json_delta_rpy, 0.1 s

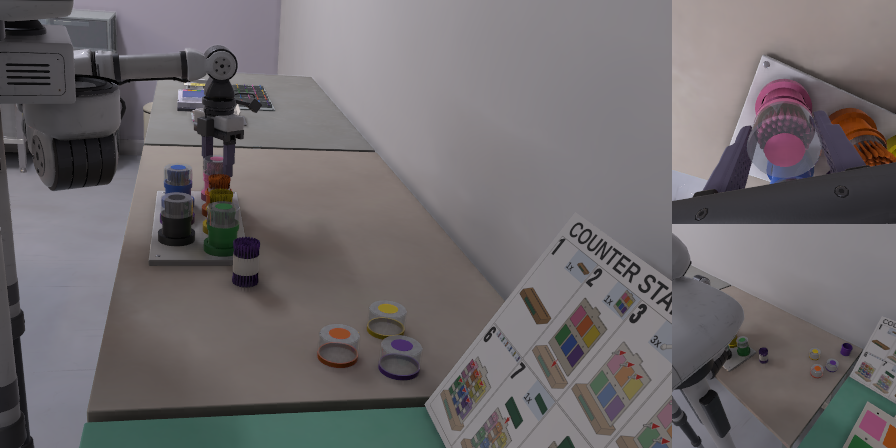R 542 350 82, 0 0 -100, 44 -90 0, 57. Base. Camera 193 -1109 544, 37 86 -36, 93 -37 8

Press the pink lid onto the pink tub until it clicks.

{"arm": {"grip": 0.43}}
